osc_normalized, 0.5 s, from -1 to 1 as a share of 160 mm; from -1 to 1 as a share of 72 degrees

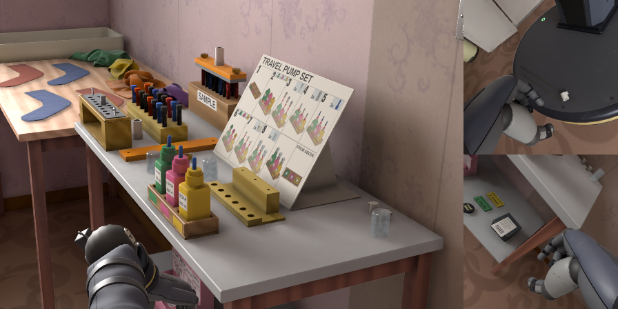R 439 -261 763, 0 0 -100, 100 0 0, 20, tips 15 22 125, 15 71 126, 6 44 74, -10 40 66, -22 39 60. L 224 133 385, 0 13 -99, 44 89 12, 20, tips 15 -22 125, 15 -71 125, 6 -43 74, -10 -40 66, -21 -39 60. Base. Camera -132 -1013 1413, 65 68 -34, 73 -68 1

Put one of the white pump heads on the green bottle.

[0.000, 0.000, 0.000, 0.000, 0.000, 0.000, 0.58, 0.000, 0.000, 0.000, 0.000, 0.000, 0.000, 0.000, 0.000, 0.000, 0.000, 0.000, 0.000, 0.000, 0.000, 0.000, -0.279, -0.128, -0.130, -0.083, 0.008, -0.103, 0.58, 0.000, 0.000, 0.000, 0.000, 0.000, 0.000, 0.000, 0.000, 0.000, 0.000, 0.000, 0.000, 0.000, 0.000, 0.000, 0.000, 0.000, 0.000]
